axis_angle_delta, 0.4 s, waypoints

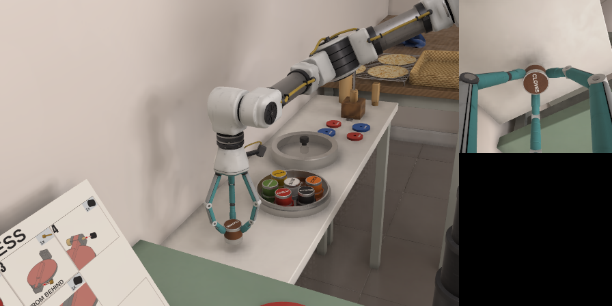R 548 219 70, 2 7 -100, -36 93 6, 38, tips 0 -25 198, 22 13 199, -23 14 199. Camera 190 1090 724, 34 -83 -44, -94 -34 -8

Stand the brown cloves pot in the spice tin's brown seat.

position: -4.4 -15.8 2.7; rotation: -0.22 0.86 0.46 0.9; gripper: 2.4; thumb: 0.0 1.2 -0.3; index: -1.7 -0.9 -0.6; middle: 1.6 -0.9 -0.5
